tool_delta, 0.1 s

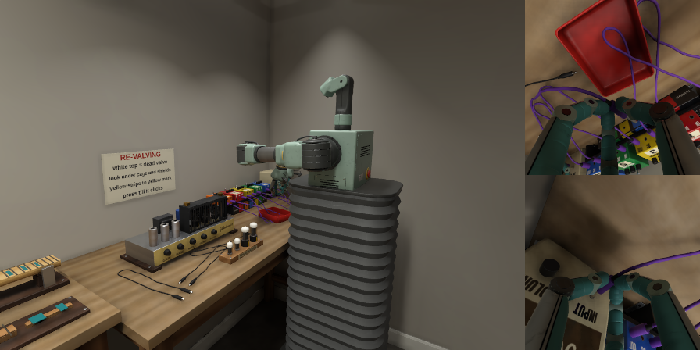R 144 417 1841, -20 98 7, -37 0 -93, 5, tips 0 -13 145, 6 7 143, -4 8 143. L 74 361 1460, -18 97 17, -70 0 -72, 7, tips 0 12 145, 7 -9 143, -4 -9 143. Base. Camera 482, 0 17 98, 100 -1 0

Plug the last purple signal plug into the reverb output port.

R490498502500500500513t500524485i477483479m523481477 L500500500500500500513t500475485i476519479m521520479 B500500500
